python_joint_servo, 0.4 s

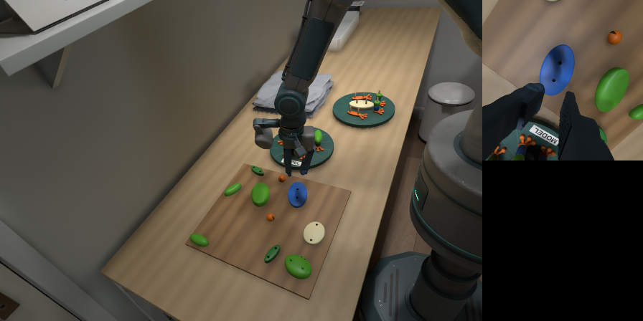R joints -6 37 120 2 19 79, 508 51 99, 8 2 -100, 96 26 8, 24. Torso joints 268. Base. Camera 302 673 748, 38 -65 -66, -92 -35 -18
arm.servo_j([-0.101, 0.638, 2.097, 0.028, 0.327, 1.384])
arm.gripper.move(0.024)
torso.move(0.268)
base.move(0.000, 0.000, 0.000)

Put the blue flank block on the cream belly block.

arm.servo_j([-0.158, 0.719, 2.046, -0.003, 0.289, 1.519])
